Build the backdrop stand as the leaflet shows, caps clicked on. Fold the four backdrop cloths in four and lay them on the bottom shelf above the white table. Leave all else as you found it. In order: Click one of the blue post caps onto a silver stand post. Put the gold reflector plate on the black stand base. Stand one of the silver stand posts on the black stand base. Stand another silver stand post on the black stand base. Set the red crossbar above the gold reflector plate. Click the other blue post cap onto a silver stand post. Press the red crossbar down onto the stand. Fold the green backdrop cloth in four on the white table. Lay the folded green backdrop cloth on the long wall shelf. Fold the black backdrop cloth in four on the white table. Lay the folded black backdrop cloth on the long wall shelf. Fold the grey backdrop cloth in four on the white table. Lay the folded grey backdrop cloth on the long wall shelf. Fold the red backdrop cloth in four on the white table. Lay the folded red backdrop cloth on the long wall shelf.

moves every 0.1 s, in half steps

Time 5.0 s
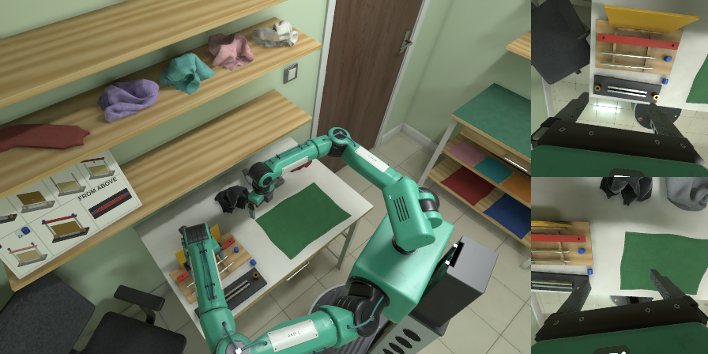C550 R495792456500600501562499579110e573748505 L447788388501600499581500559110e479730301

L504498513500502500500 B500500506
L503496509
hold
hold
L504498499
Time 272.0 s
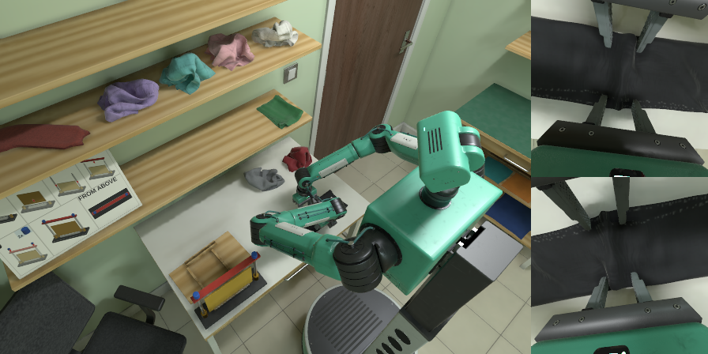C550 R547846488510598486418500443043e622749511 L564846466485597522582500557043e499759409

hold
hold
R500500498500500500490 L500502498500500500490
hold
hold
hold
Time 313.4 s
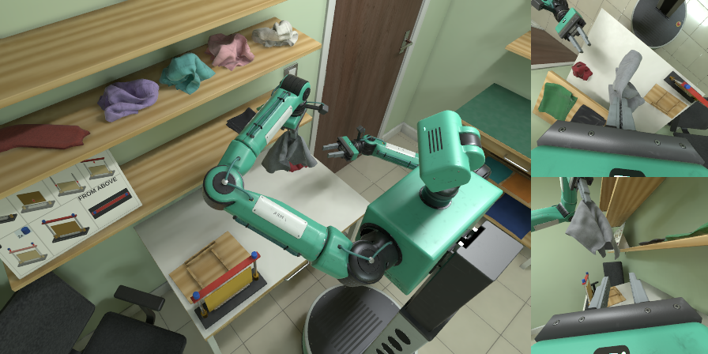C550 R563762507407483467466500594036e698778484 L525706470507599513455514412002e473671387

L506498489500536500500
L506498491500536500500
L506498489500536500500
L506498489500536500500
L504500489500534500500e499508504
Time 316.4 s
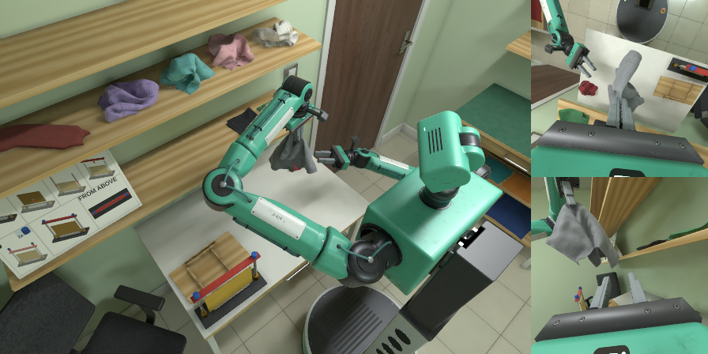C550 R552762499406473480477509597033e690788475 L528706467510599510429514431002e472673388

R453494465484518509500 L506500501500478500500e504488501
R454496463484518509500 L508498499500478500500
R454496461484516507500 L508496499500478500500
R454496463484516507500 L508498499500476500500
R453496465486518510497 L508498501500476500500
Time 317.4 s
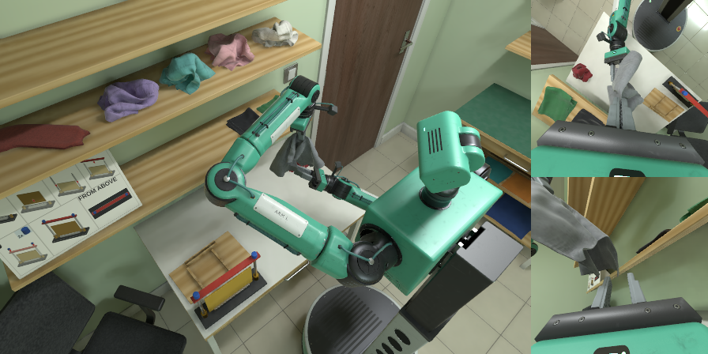C550 R528761481411458517502534594030e661805437 L531706469506599513462514409002e474669389

hold
hold
hold
R502498498
hold
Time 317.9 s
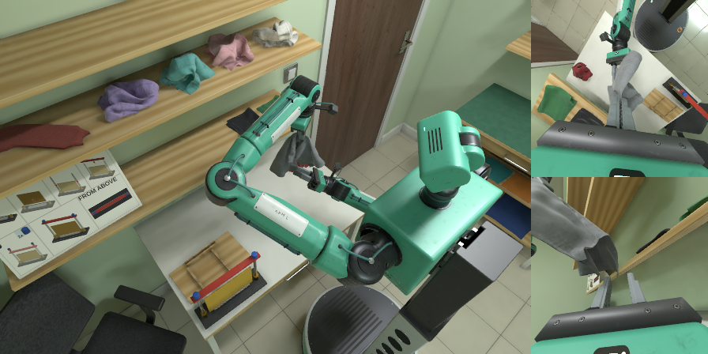C550 R527761481411458518503534594030e660805435 L531706469505599513463514408002e474669389

L502498498
R504498499 L504498499
hold
hold
hold
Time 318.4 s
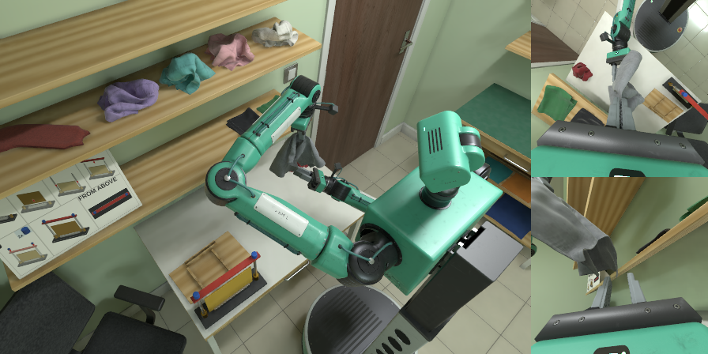C550 R528761481411458518503534594030e661805435 L531706469505599513462514408002e474669389

hold
hold
hold
hold
hold
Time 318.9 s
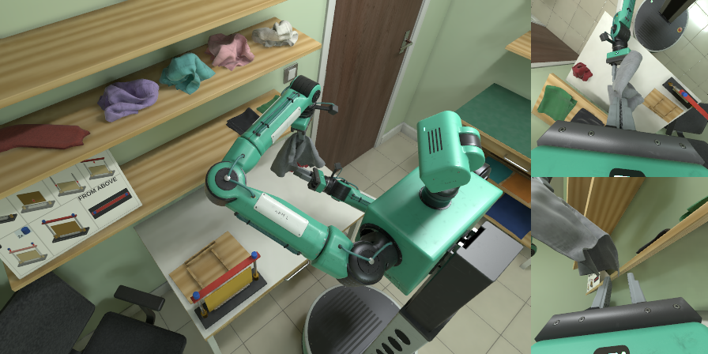C550 R528761481411458518503534594030e661805435 L531706469505599513462515408002e474669389

hold
hold
hold
hold
hold
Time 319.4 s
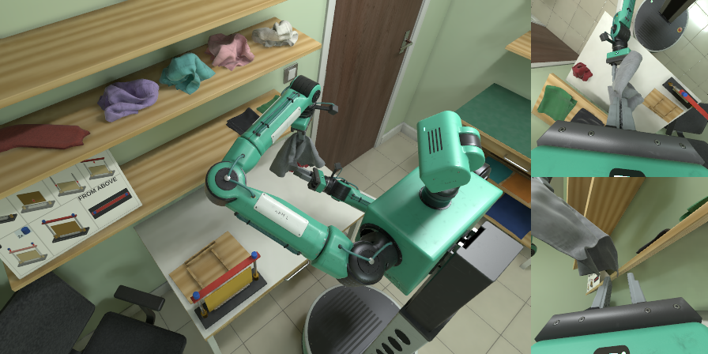C550 R528761481411458518503534594030e661805435 L531706469505599513462515408002e474669389

hold
hold
hold
hold
hold
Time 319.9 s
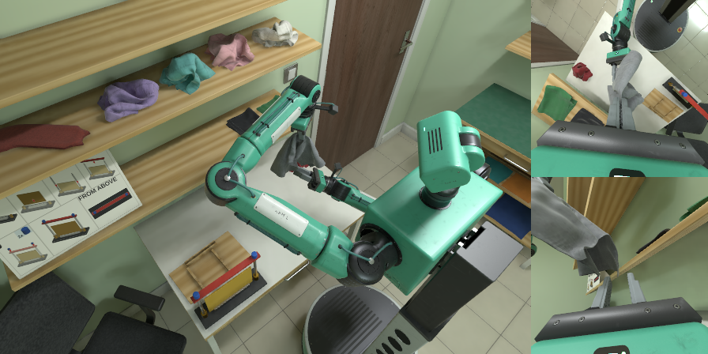C550 R528761481411458518503534594030e661805435 L531706469505599513462515408002e474669389

hold
hold
hold
R492494499
R482488499
R469480501
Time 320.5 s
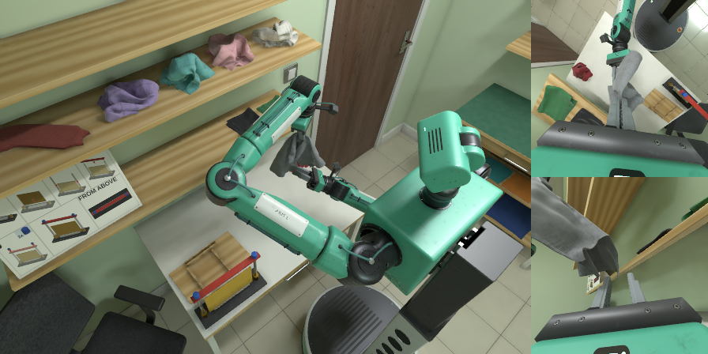C550 R526760481411458518503534594030e659805436 L531706469505599513462515408002e474669389

R463478501
R461478503
R465480504
R473484505
R481488503
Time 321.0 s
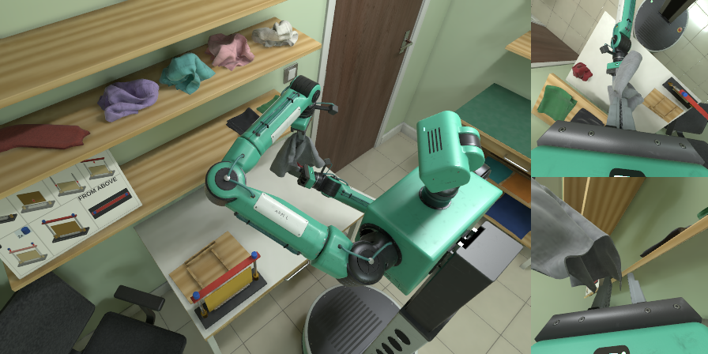C550 R516755482411458518503534594030e650804442 L531706469505599513462515408002e474669389

R492494501
hold
hold
R504498499500500500470
hold
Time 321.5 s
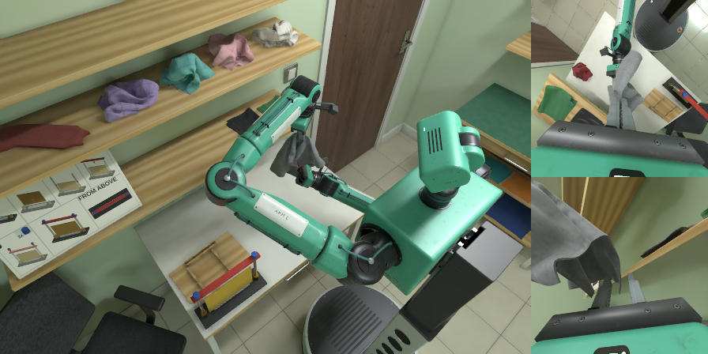C550 R515754482411458518503534594027e649804443 L531706469505599513462515408002e474669389

hold
hold
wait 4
R502498500
hold
hold
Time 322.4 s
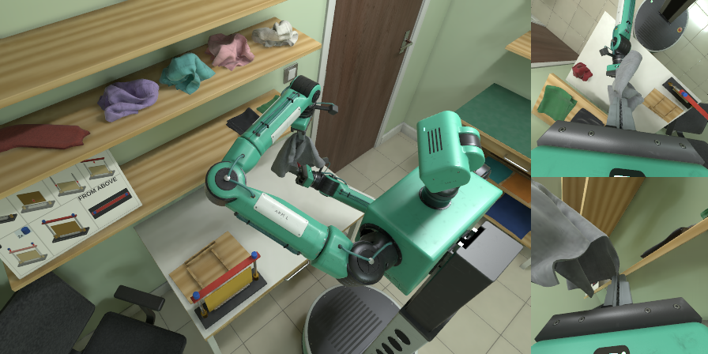C550 R515754482411458518503534594002e649804443 L531706469505599513462515408002e474669389

hold
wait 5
R511492504499500494500 L491504496501496496500
R521486508498502487500 L479512492502492490500e482516474
R530478512500500478500 L464520487503488484500
R534474512503498472500e569432691 L454526484503484482500
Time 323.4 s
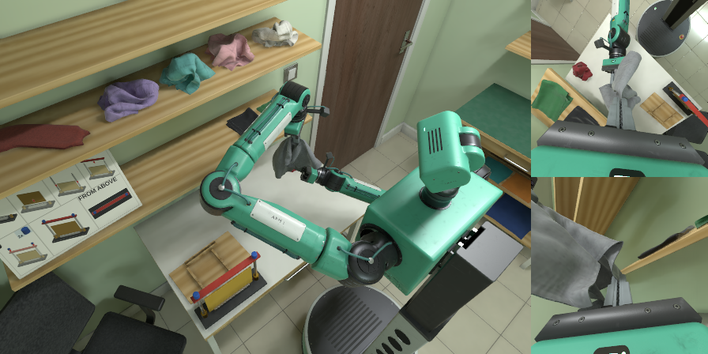C550 R519751484407469519507534594002e656801458 L525709467512598516470519407002e471672384

R534474514507498471500e561402700 L448528482504482480500
R530476514511496472500e545388675 L448530482504484480500
R525476511516494470500e532384648 L450530483506484479500
R523478508518494471500e522382626 L452534485506482479500
R521480506517494473500 L459540492504480478500
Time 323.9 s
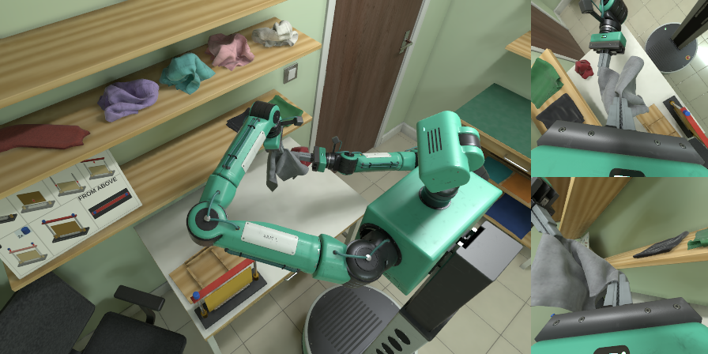C550 R526745488401492514512520597002e668773501 L512718463527594522489526404002e463684369

R519480508519494473500 L465548500504480476500
R517480507519494473500 L471552505507478475500
R517480509519494475500 L472556507507478475500
R515482505516494481500 L474556508507478475500e492544466
R511486504511496486500 L474554508505480474500
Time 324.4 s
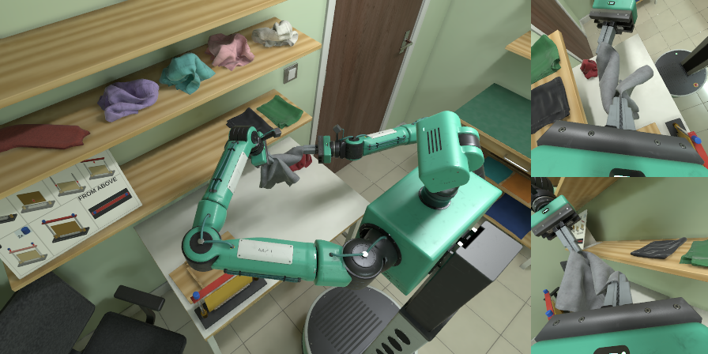C550 R530741490401511509510503599002e670746519 L504732465543584534514530406002e460697359

R508492499506498491500 L479544506504482480500
L487532506503488486530
R502498498502500500500 L493514503503494492500
hold
L502498498
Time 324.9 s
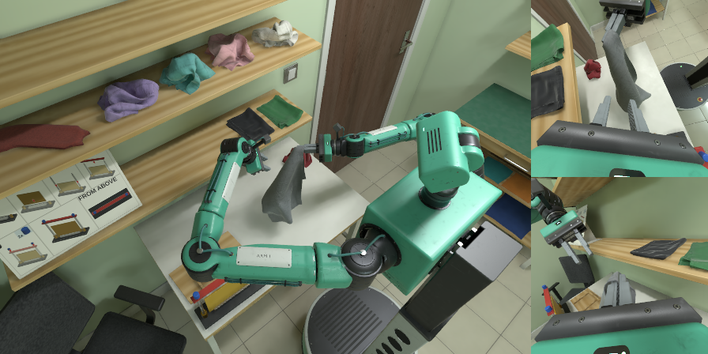C550 R530740491401513509509501600002e670742520 L501738466548579539524531408032e459703354

R502496498 L504500499500498500500
R504492501505498495500 L501504494501494496500
R508486503510498488500 L498510489502492490500
R513480504516496481500 L495518483503486482500
R519474508521494475500 L494524479504482476500
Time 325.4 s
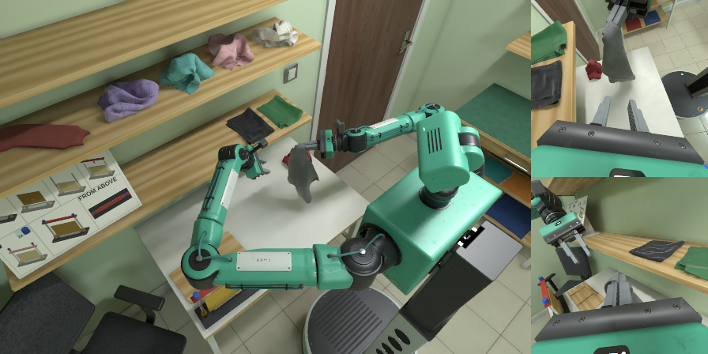C550 R532737492403522508507492599002e670733524 L500741464551574544534529411032e459706350

R521468510523494472500e498378524 L492526478505478474500
R521468508524494470500e495380517 L492526478507478475500
R521468510524494470500e498384512 L494526479507478475500
R521468510521494471500 L493528481507480475500
R518466511520494471500 L499530486505480474500
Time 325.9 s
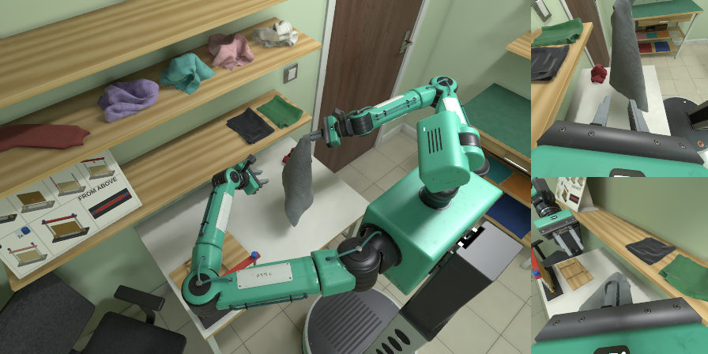C550 R537729495411544510497471596002e670704527 L498749459557559558556523421032e460713336

R519466509520494469500 L507530493504480476500
R519468509520494467500 L518534501504480476500
R521468510518494469500 L527536509504480476500
R519468509516492468500 L538540515504480476500
R519468509514492466500e481428484 L541540520506480477500e503530509
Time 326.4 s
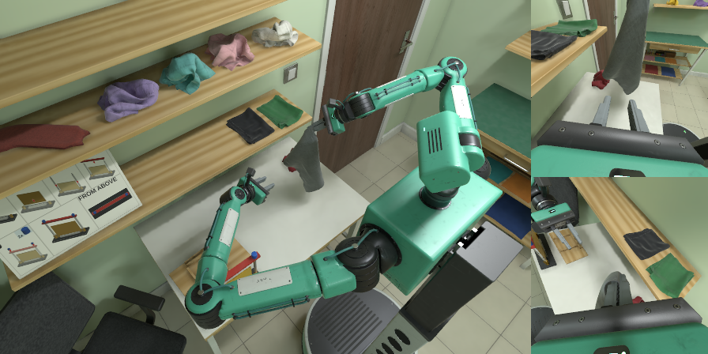C550 R541721497426566514481459589002e668682525 L504758461556544570574512434032e462721332

R519468508514492466500e477430482 L543542520506480477500
R517466507512494466500 L539540519504480476500
R517466507508494465500 L534532514504484480500
R517466507506492465500 L525522511503488486500
R517468509504492464500 L515510505
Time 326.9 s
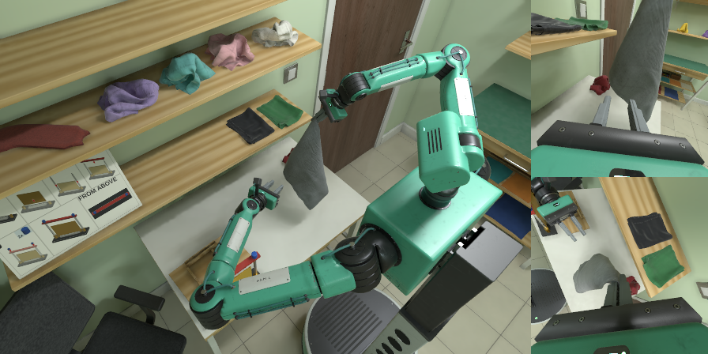C550 R545713500446583517464460584002e662667521 L512767465552532579583501445032e464729334

R515468507503494464500 L508502501500498498500
R515466507499494463500
R515466507496494465500
R515466507494494466500
R515466507490496466500e454476484
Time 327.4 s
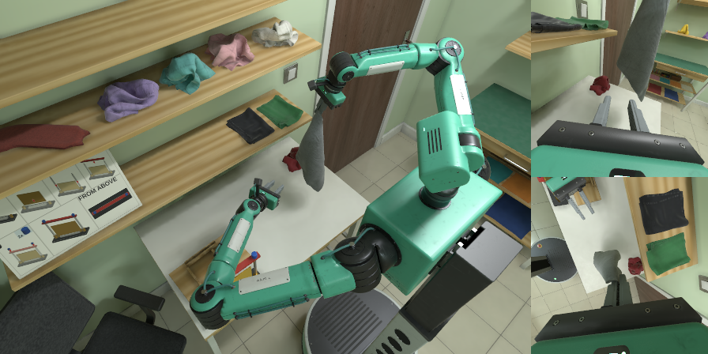C550 R549704502477597512447478582002e652659517 L512767466552531580584500445032e464730334

R515466507488496465500e452480485
R515468507486496467500e453486487
R513474504486496475500e461492491
R511480504489498482500
R508488501
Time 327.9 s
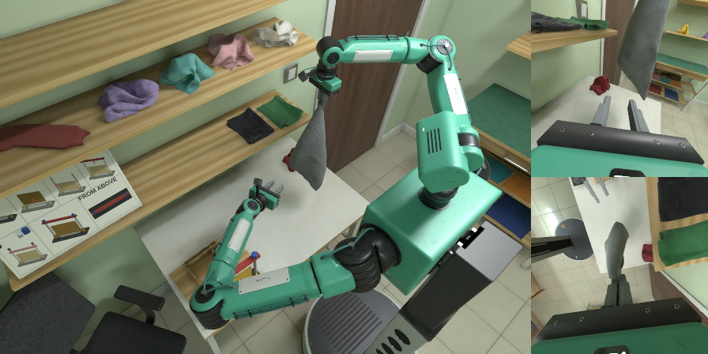C550 R551697503501600500442500582002e643655514 L512767466552531579584500445032e464730334

hold
hold
R504498499500500500500
hold
hold
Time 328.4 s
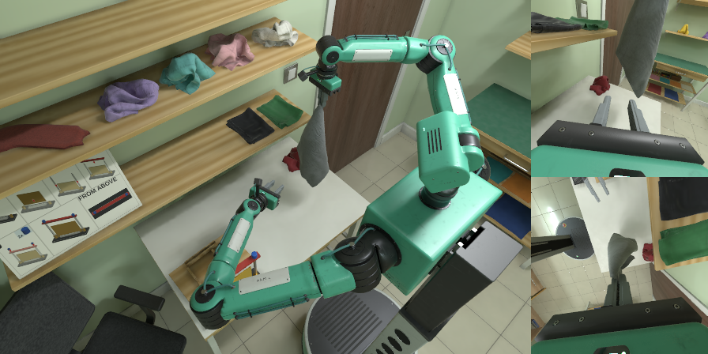C550 R551697503501600500442500582002e643655513 L512767466552531580584500445032e464730334

hold
L504498501
hold
hold
L502498500
